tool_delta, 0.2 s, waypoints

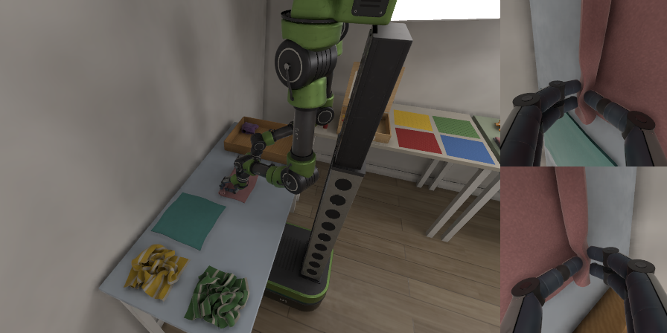R -70 928 1062, -69 67 27, -63 -74 24, 5, tips 0 -10 143, 12 12 146, -12 12 146. L -137 929 886, -69 67 26, 63 74 -24, 3, tips 0 9 143, 12 -11 145, -12 -12 146. Base. Camera 1760, 0 66 75, 100 0 0

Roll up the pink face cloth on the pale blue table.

R500498497491501500495t500504499i500493498m500494498 L500502497508501500497t500495498i500505498m500507497 B500500500
